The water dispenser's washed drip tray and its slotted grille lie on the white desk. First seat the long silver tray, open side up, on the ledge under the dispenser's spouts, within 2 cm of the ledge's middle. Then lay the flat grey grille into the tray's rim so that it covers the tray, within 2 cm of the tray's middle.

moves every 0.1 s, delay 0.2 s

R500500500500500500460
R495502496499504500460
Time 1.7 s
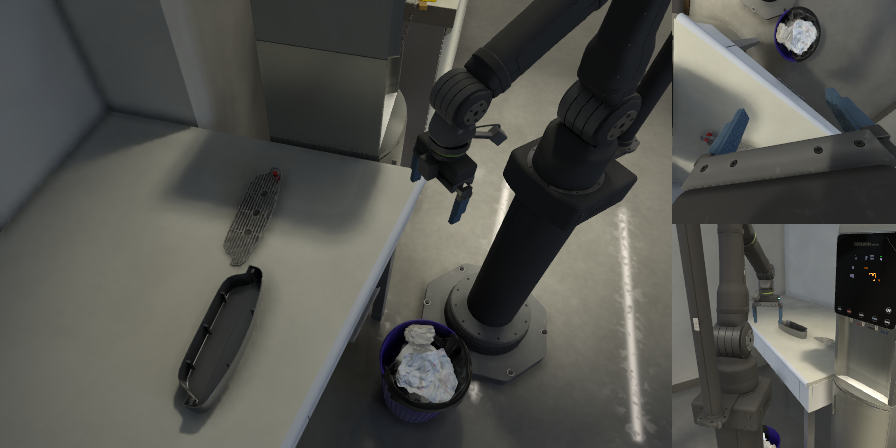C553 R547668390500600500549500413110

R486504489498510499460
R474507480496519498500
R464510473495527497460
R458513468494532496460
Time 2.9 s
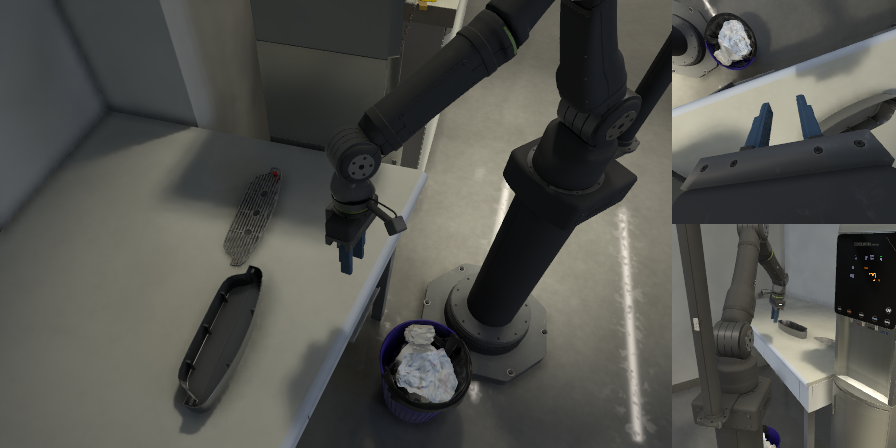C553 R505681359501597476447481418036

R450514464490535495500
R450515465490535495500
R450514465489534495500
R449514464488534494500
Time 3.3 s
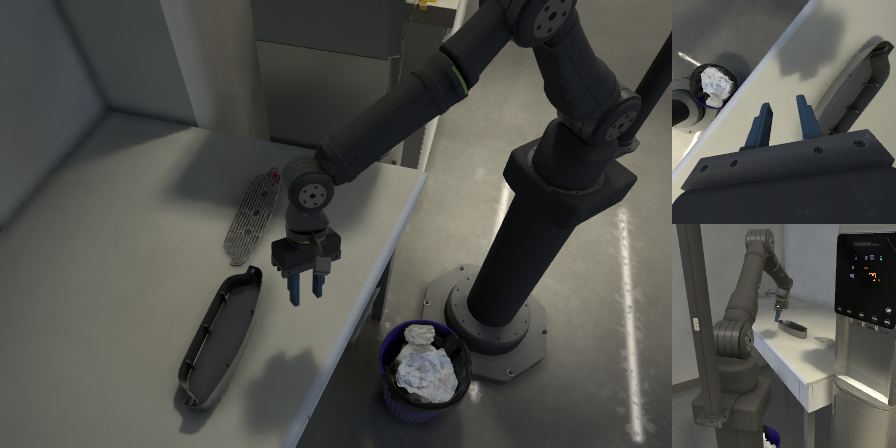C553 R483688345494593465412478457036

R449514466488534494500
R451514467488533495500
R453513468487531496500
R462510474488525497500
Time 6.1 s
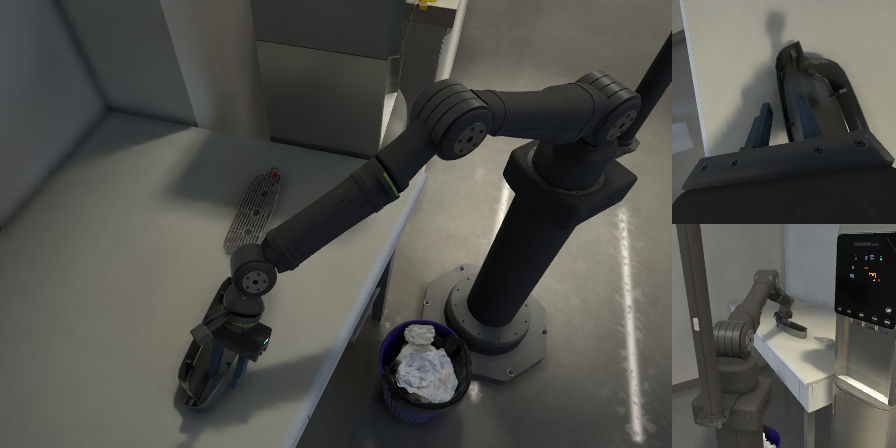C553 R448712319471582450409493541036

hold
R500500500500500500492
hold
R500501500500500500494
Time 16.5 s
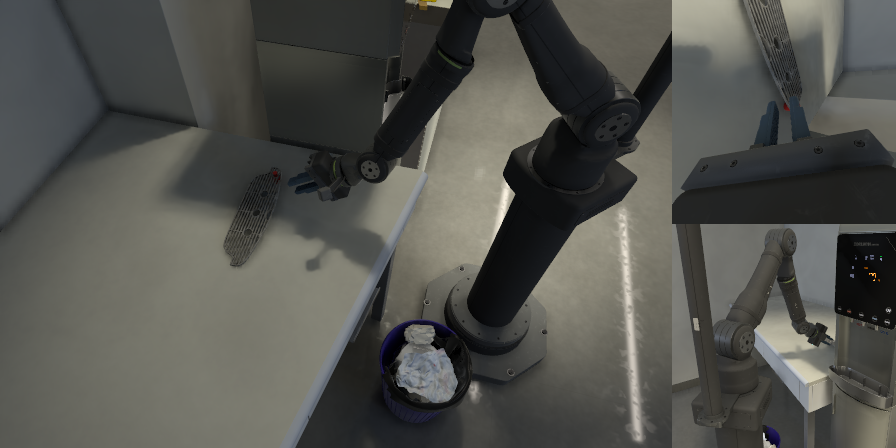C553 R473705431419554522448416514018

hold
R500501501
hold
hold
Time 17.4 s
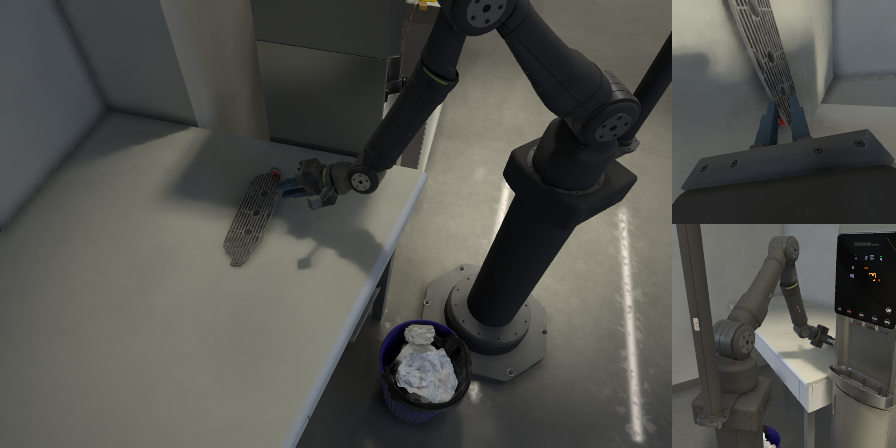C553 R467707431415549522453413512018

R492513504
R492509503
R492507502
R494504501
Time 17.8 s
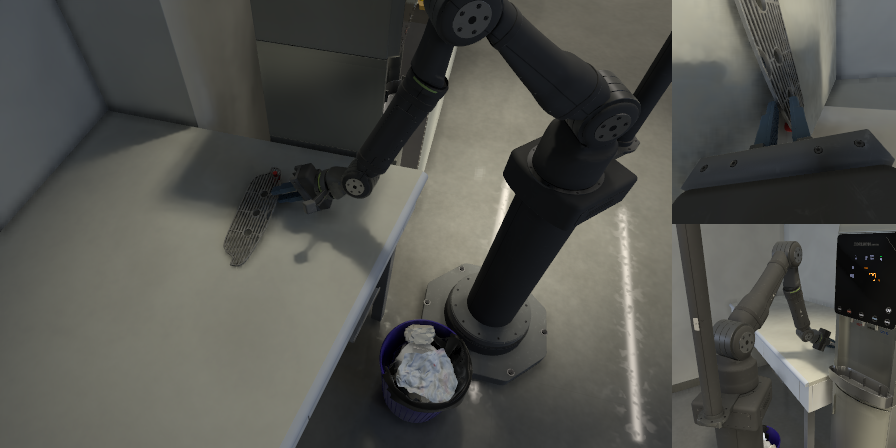C553 R463713432415549522453413512018

R495502501
hold
hold
hold
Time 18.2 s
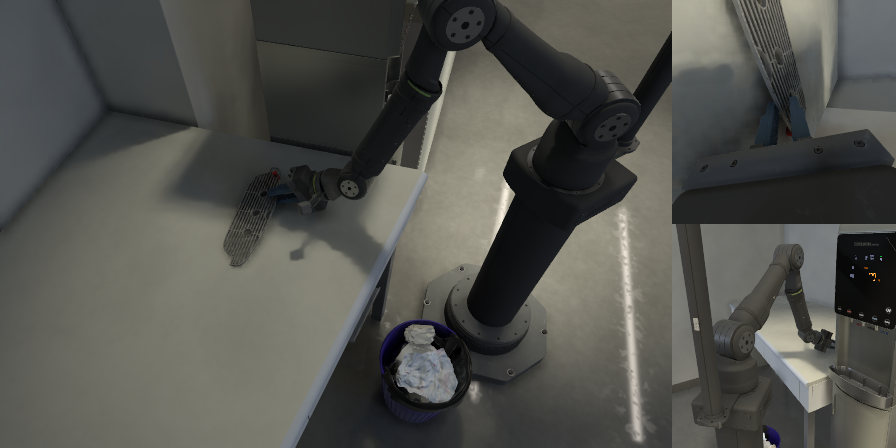C553 R461715433415549522453413512018

R500501500500500500492
hold
R500500500
hold
R500500500500500500494
R500500500500500500496
hold
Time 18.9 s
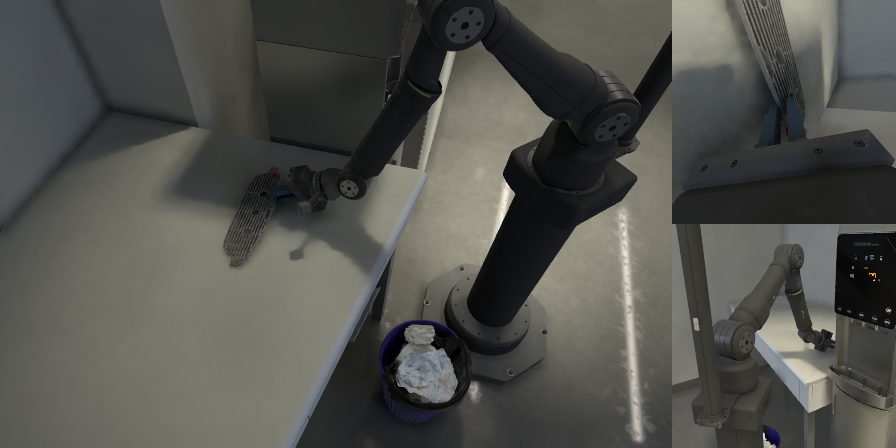C553 R461715433415548522453413512011

hold
R501500500500500500500
R501495500500500503497
R502488500501500506497
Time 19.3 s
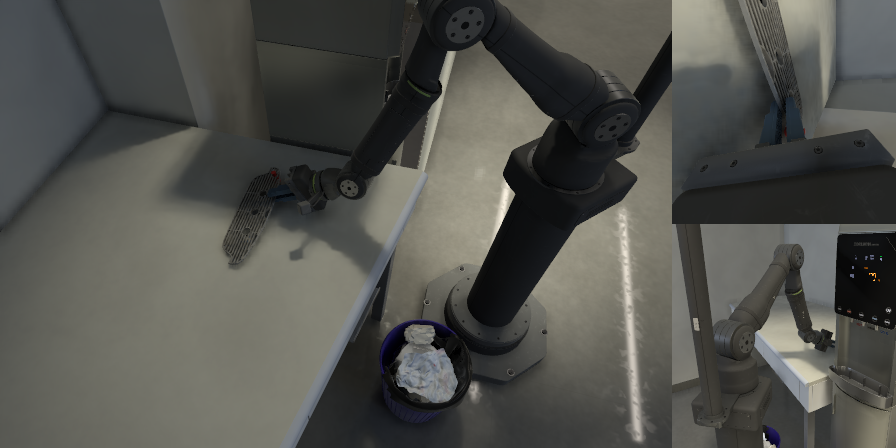C553 R460714433415548522454412511009

R503481501502500509500
R508476503503497511497
R518473506504494512500
R530474508504490511500
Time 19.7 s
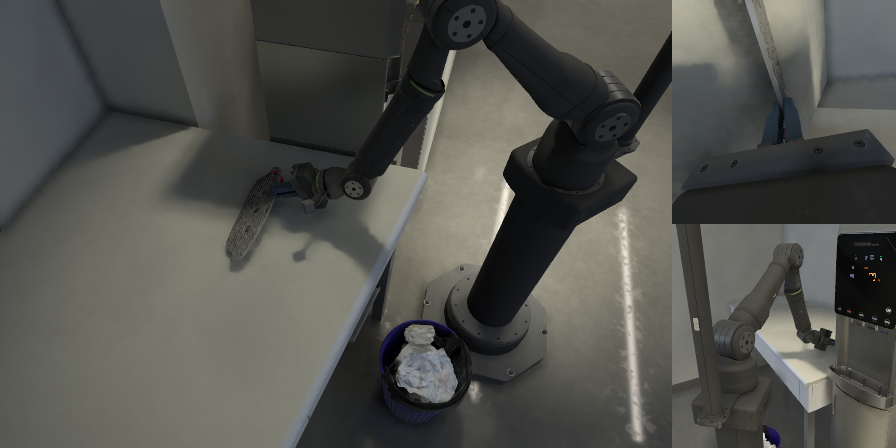C553 R461710433411540522461408509005

R543475508503486510500
R552477507501483508500
R557479506499482506500
R560480506499482505500
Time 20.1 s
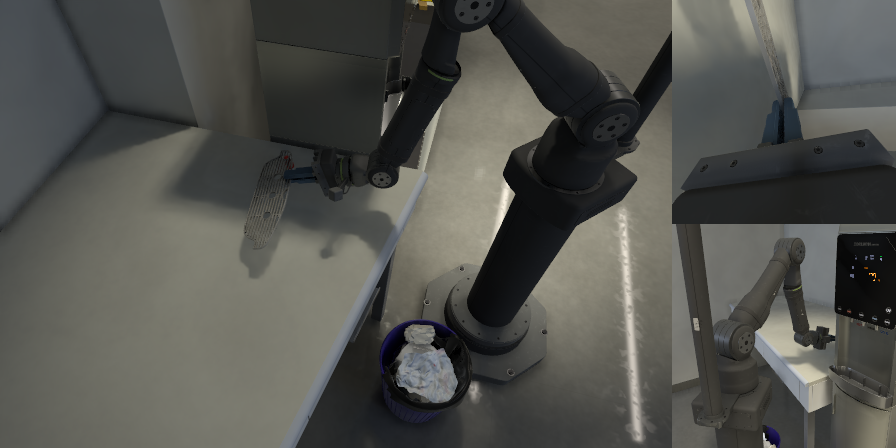C553 R470700435405526514474404501004

R559482506499483504500
R558484507498483503500
R556487507498483503500
R554490506498484502500
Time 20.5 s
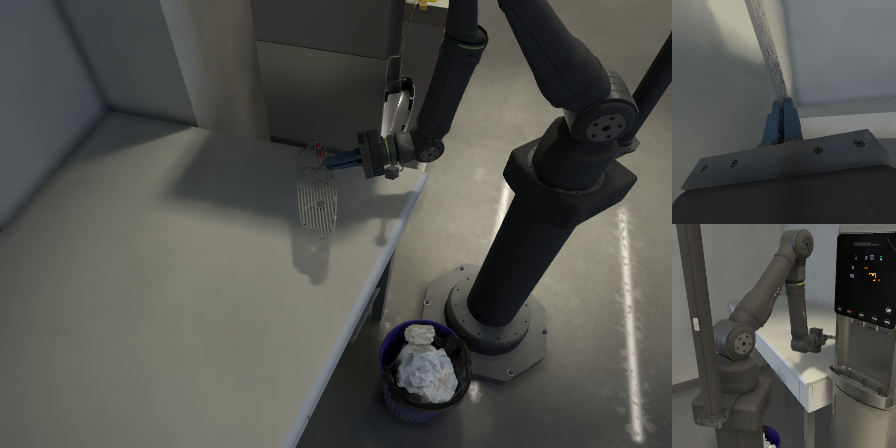C553 R497691437402518487482402495004

R552493505498485501500
R551496505498485500500
R549498506498485500500
R547499509497487501500
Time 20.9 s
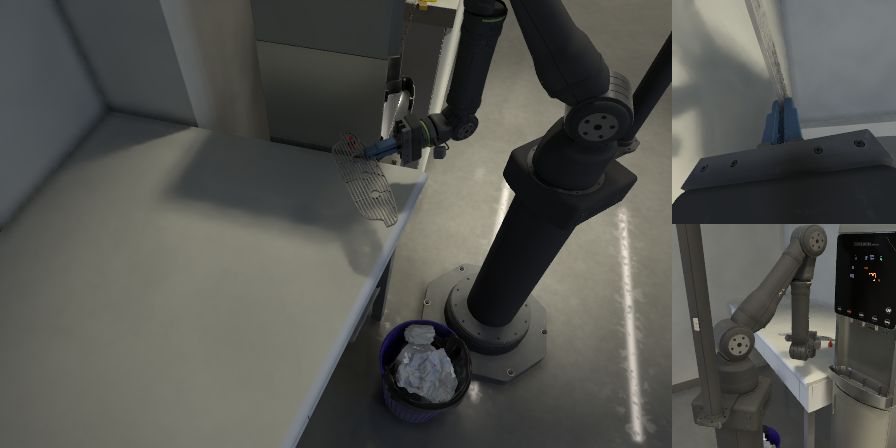C553 R520686439407515466486401495004

R547499514497489501500
R546500521497493501500
R543501531498498502500
R537502543498506502500
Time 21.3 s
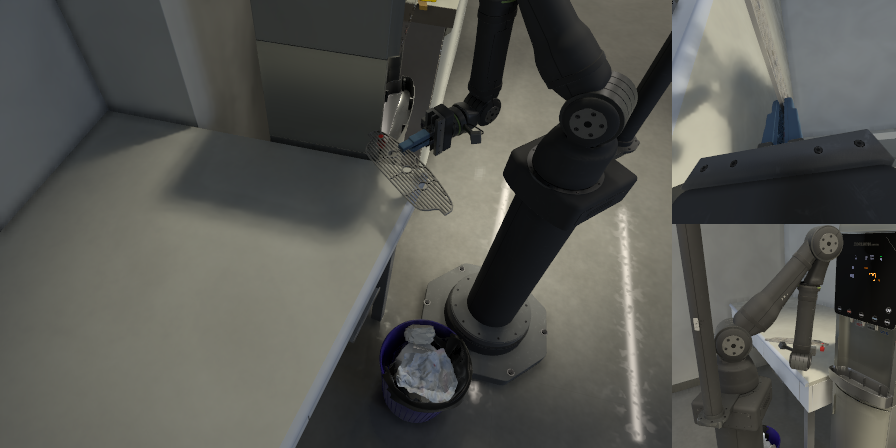C553 R540685442415512449488401496004

R529503554499513502500
R519505561500520502500
R513506569501525501500
R509506571502527499500
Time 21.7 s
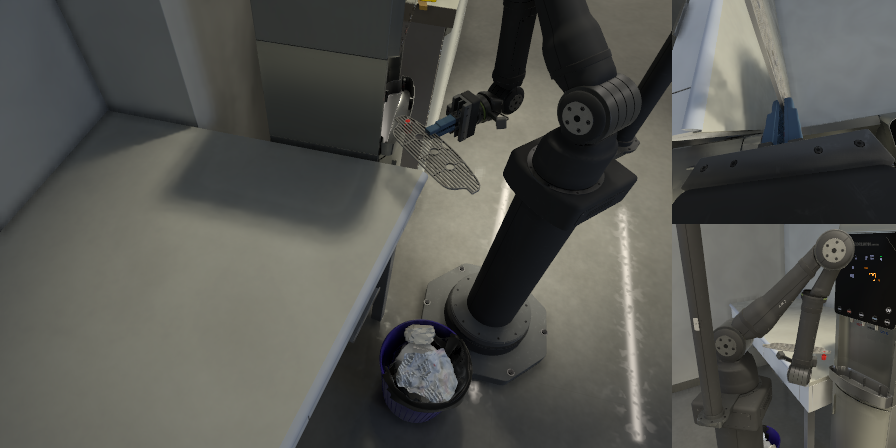C553 R554685455413509451490400500004

R508507573502528498500
R508507572502529498500
R508507570502528498500
R508506561502524497500
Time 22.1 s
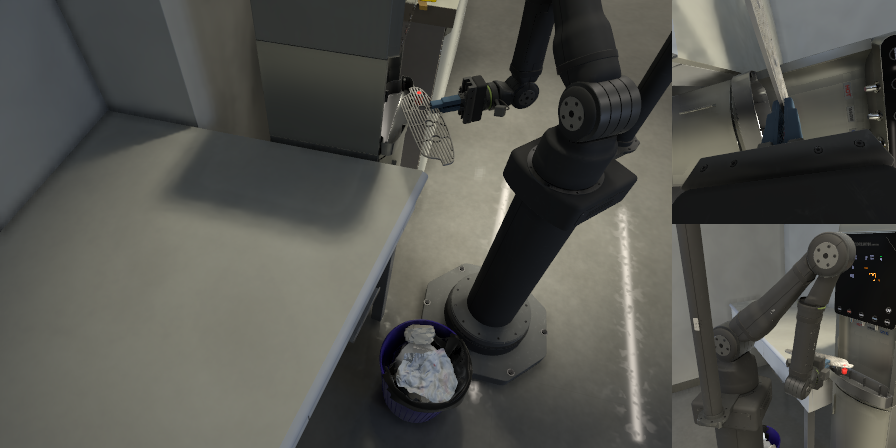C553 R561688486401509488491400501004

R507505548501519498500
R505503531501512499500
R502502514500506499500
hold
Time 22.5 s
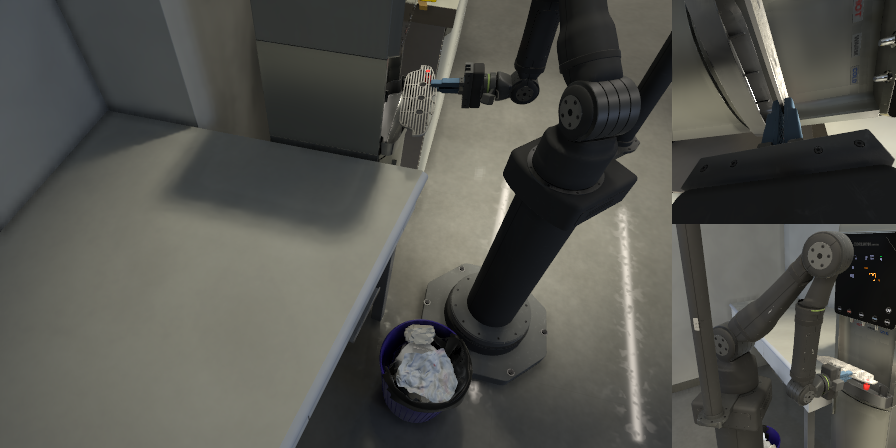C553 R564690510403512521489401503004

R500500500
hold
R496501501
R490502503500500501500
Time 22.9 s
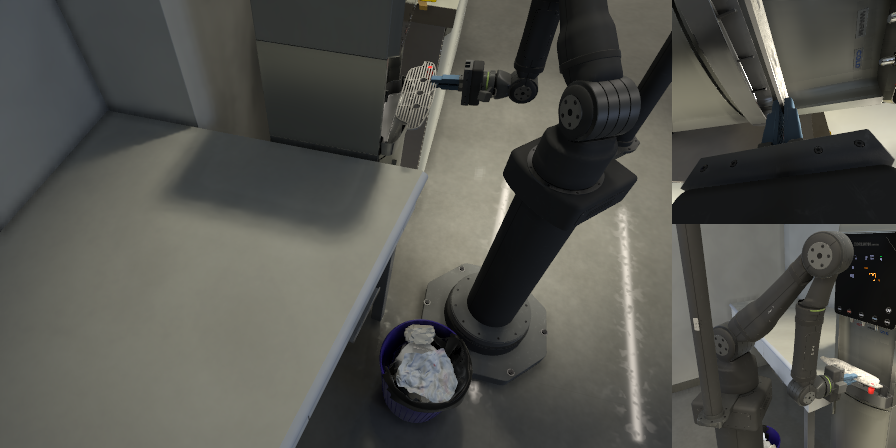C553 R565690514404513526488401503004

R482504505
R476506507501500501500
R475509507500500500500
R478512506499500498500
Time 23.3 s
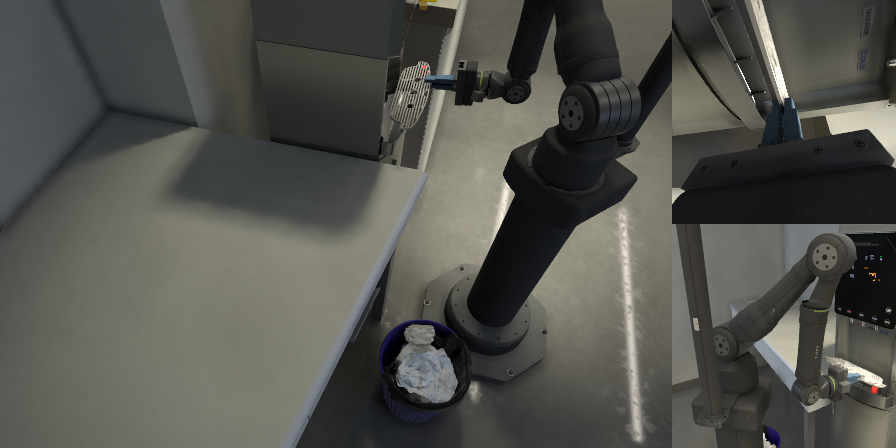C553 R561691515404512526489401503004

R485514504499500496500
R492515502499500493500
R498513500498500492500
R500509500498500493500
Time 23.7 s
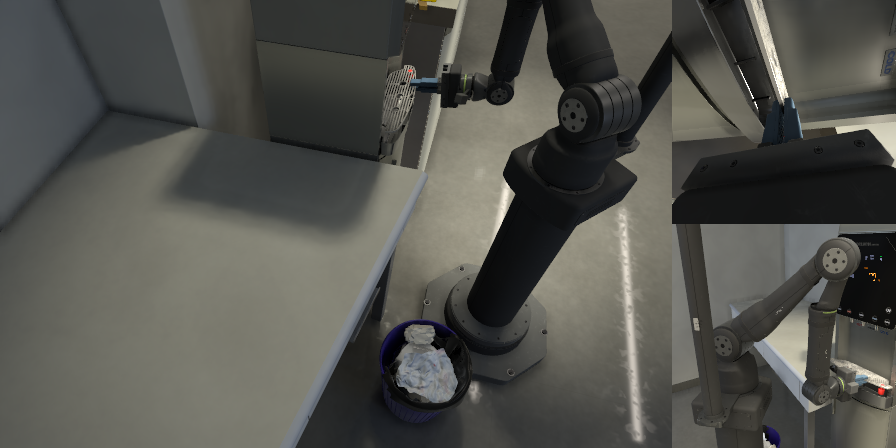C553 R552696518405515526485401504004

R500506500498500495500
hold
hold
hold
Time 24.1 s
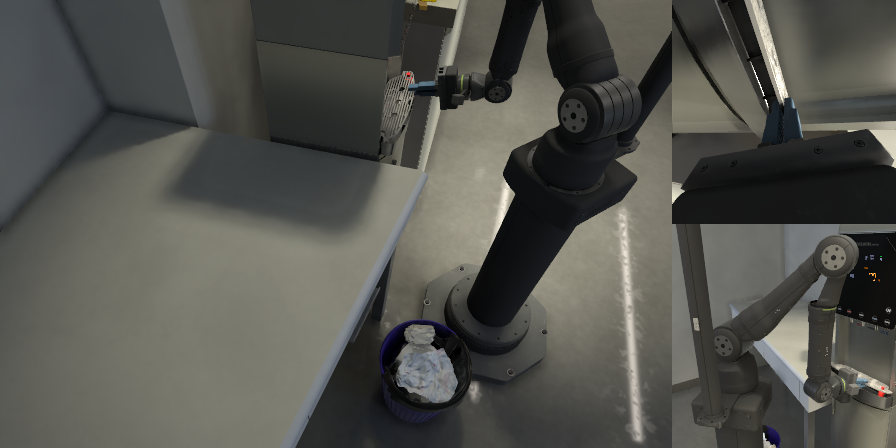C553 R552700518406524525476403507004

R500500500500500500517
hold
hold
hold
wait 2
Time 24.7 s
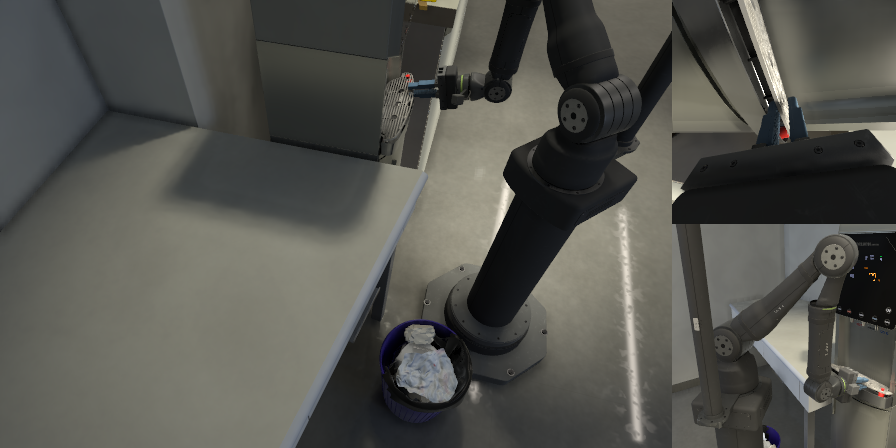C553 R552700518406525525476403507022

R499501500499500494500
R497503500496500484500
R496504500494500475500
R498504500493500472500
R499503500493500471500
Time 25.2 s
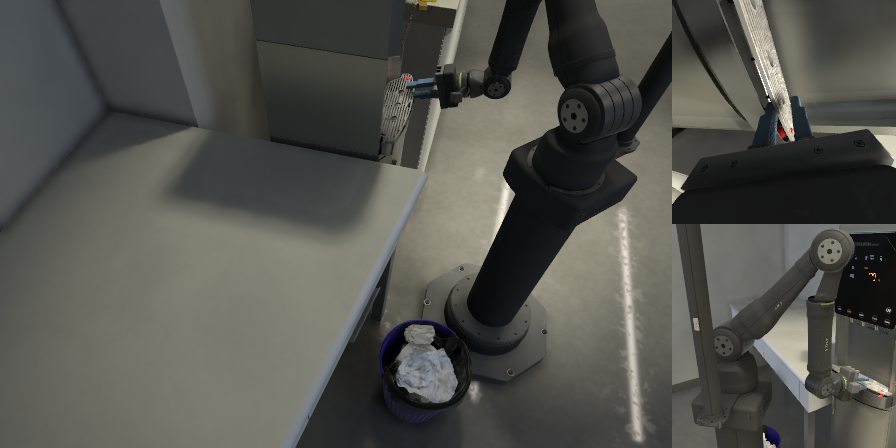C553 R551701518409534524467406509021

R500503500492500471500
R501500501495501477500
R504497502498501488500
R505497500
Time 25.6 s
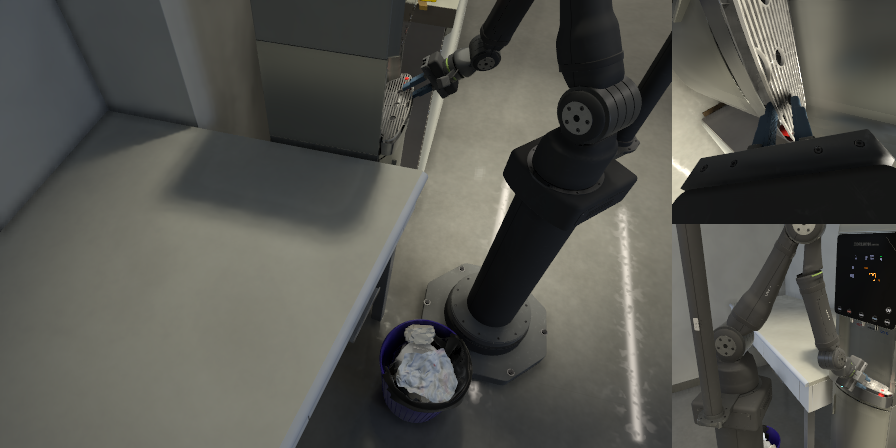C553 R550702517430569518433428518021

R506499499
R507500497
R508500498
R509496498500500500540
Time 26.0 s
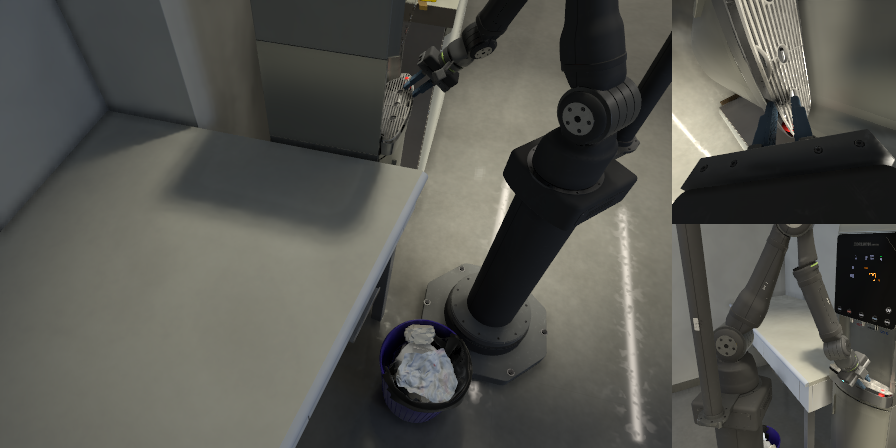C553 R552701518438576517426435520021

R510491498500500500540
R513484497500500501540
R517479496500500501540
R520474495501500501540
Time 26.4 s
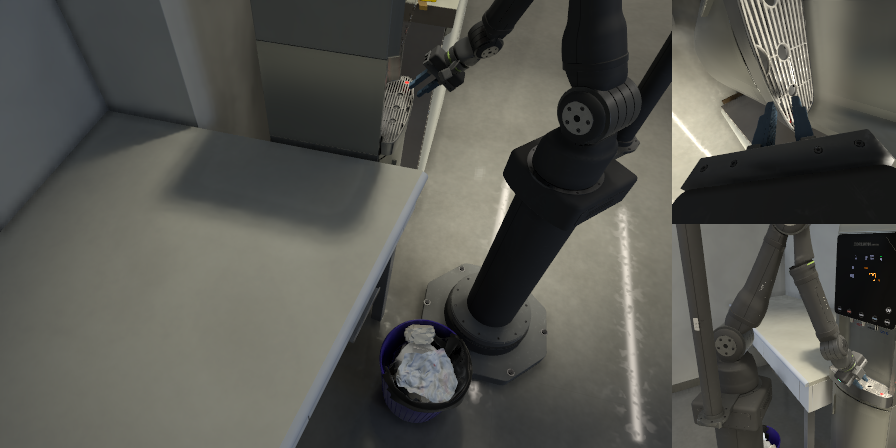C553 R556699517438576517426435520033

R521473494501500501540
R520476494500500502528
R516482495500500501500
R509489497
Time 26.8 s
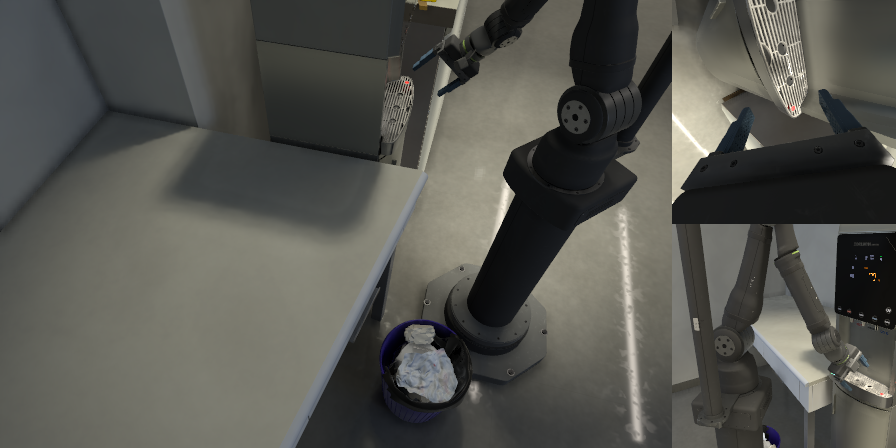C553 R563690515436575518427434520102

R504496499
R501499500
R500500500
hold
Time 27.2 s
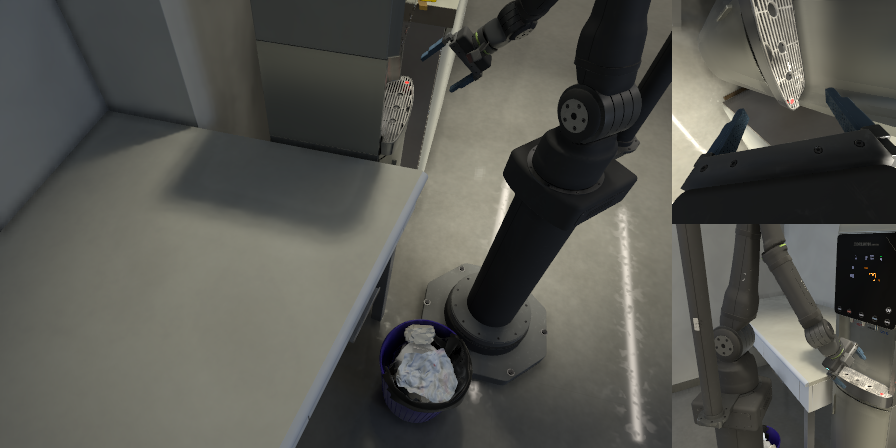C553 R568684513436575518428433520110

hold
hold
hold
hold
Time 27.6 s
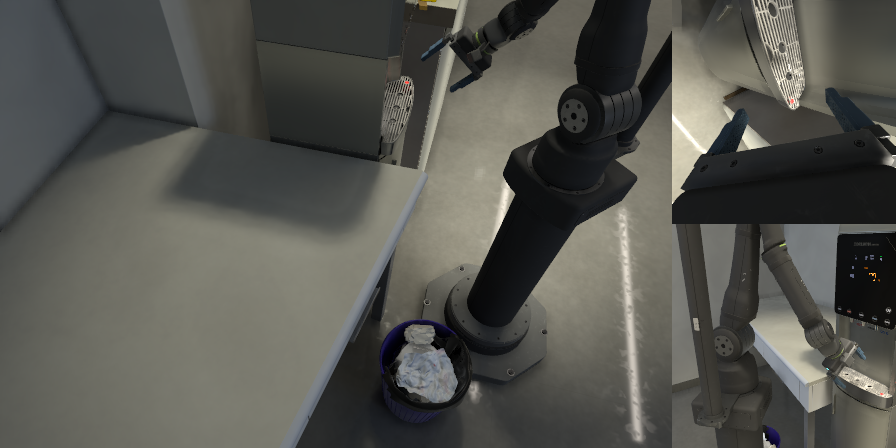C553 R568684513436575518428433520110

hold
hold
hold
hold
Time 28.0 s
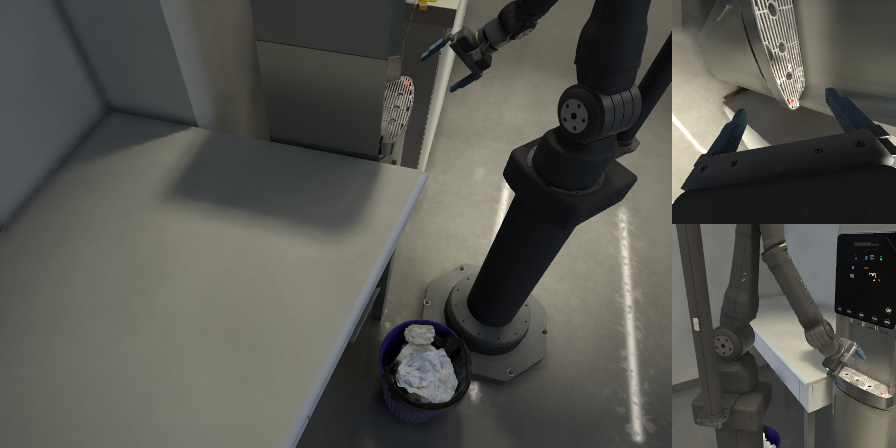C553 R568684513436575518428433520110

done
